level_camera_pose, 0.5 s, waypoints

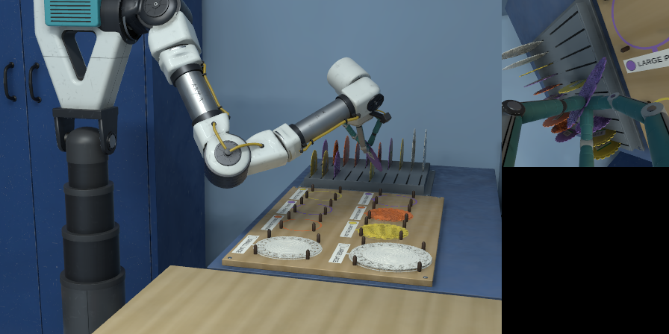R 308 364 1900, 28 67 69, -85 50 -13, 0, tips 0 -6 199, 4 4 199, -4 4 199. Base. Camera 1300, 0 22 98, 100 0 0
R577591725528567569415550487000t500500500i500500500m500500500 B500500500

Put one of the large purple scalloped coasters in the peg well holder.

R586598706537567564452573451015t500516494i483489491m518488491
